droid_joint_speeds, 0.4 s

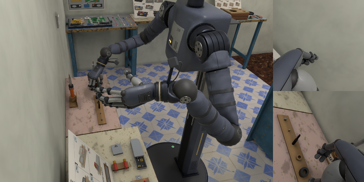R joints 11 46 -29 99 59 -48 -21, 490 -245 89, 4 4 -100, 74 67 5, 44, tips 15 17 125, 24 76 125, 7 76 125, -10 40 66, -21 39 60. L joints -8 36 40 134 74 -59 82, 459 333 494, 55 -83 -5, -82 -55 16, 96, tips 15 12 123, 21 -106 124, 4 -106 125, -13 -107 122, -28 -104 102. Torso joints 841. Base. Camera 532 914 873, -20 -79 -58, -97 22 3

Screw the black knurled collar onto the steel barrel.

[0.00, -0.10, -0.07, -0.21, 0.02, 0.12, -0.17, 0.54, 0.000, 0.000, 0.000, 0.000, 0.000, 0.000, 0.000, 0.000, 0.000, 0.000, 0.000, 0.000, 0.000, 0.000, 0.000, 0.00, 0.00, 0.00, 0.00, 0.00, 0.00, 0.00, 0.00, 0.000, 0.000, 0.000, 0.000, 0.000, 0.000, 0.000, 0.000, 0.000, 0.000, 0.000, 0.000, 0.000, 0.000, 0.000, 0.000, 0.000, 0.000, 0.000]
